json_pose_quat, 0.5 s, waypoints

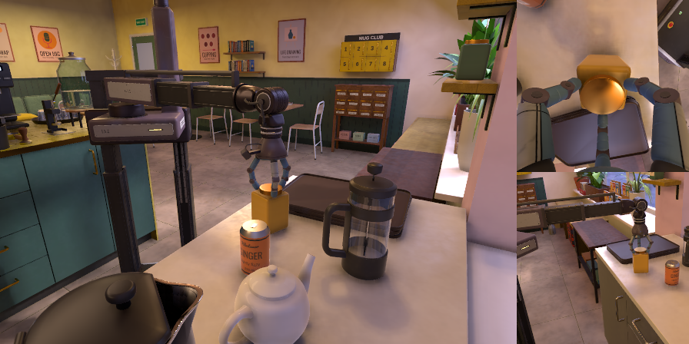R 604 534 131, 0 0 -100, -100 -4 0, 71, tips 0 -44 146, 37 21 146, -38 21 146. Camera 1428 404 464, -94 11 -33, 12 99 -1
{"arm": {"position": [0.604, 0.534, 0.131], "rotation": [0.000, -0.723, 0.691, -0.002], "gripper": 0.071, "thumb": [0.000, -0.044, 0.146], "index": [0.037, 0.021, 0.146], "middle": [-0.038, 0.021, 0.146]}}

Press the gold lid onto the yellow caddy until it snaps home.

{"arm": {"position": [0.604, 0.534, 0.149], "rotation": [0.000, -0.723, 0.691, -0.001], "gripper": 0.072, "index": [0.038, 0.022, 0.146], "middle": [-0.038, 0.022, 0.146]}}
